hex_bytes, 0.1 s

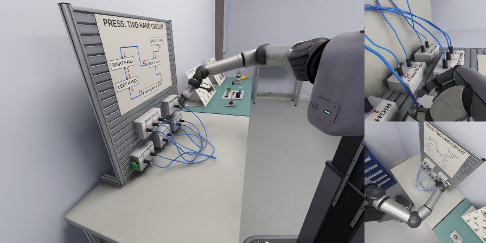R -25 307 808, -51 84 20, -37 0 -93, 7, tips 13 26 104, 16 54 106, 6 37 56, -8 35 50. Base. Camera 479, -4 44 90, 100 8 0

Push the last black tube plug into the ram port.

800800800800800800EA98008008008008008008007FD81A800800800800800800
